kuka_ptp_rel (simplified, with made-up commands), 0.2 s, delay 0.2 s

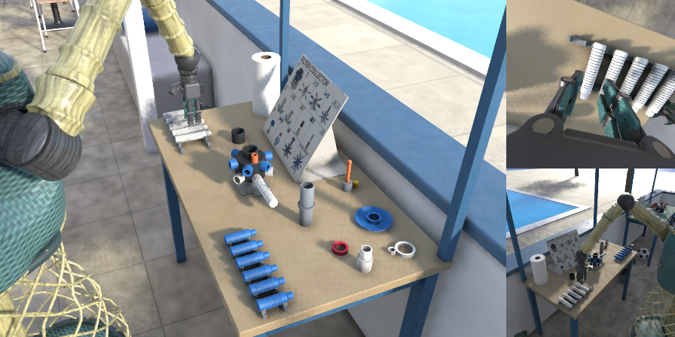R joints 129 -9 10 93 -4 -36 54, 787 -47 913, 0 0 -100, 60 80 0, 37. Torso joints 673. Base. Camera -445 -1095 1775, 69 44 -57, 53 -85 -2

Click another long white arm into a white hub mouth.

PTP_REL {A1 -0.64, A2 -0.06, A3 -0.14, A4 -0.20, A5 -0.01, A6 0.42, A7 -0.05}
